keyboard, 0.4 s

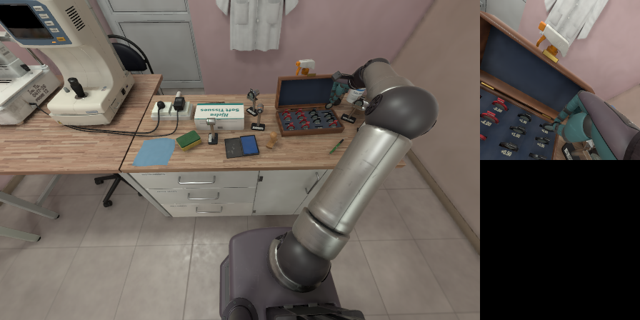R 425 489 691, -1 100 8, 3 -8 100, 0, tips 15 40 125, 16 53 126, 6 44 66, -10 41 59, -21 41 54. Base. Head -3 54. Camera 607, 0 81 58, 100 0 0

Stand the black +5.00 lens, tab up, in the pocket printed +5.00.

> d5 f22 w6
